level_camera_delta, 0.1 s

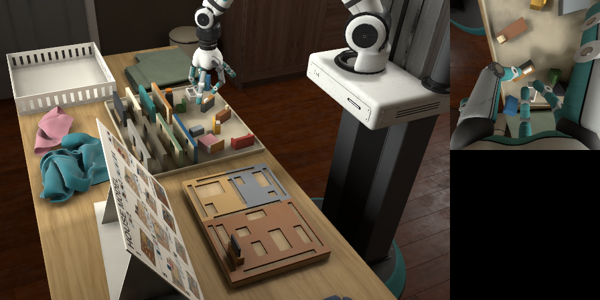R -33 772 1381, 1 100 -1, -87 1 50, 31, tips 0 -24 146, 112 -37 129, 14 19 146, -13 19 146, -112 -36 130. Base. Camera 867, 2 60 80, 100 -3 0

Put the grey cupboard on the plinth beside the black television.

R497514515501502500501t500500500i500500500m500500500r500499500l500500500 B500500500
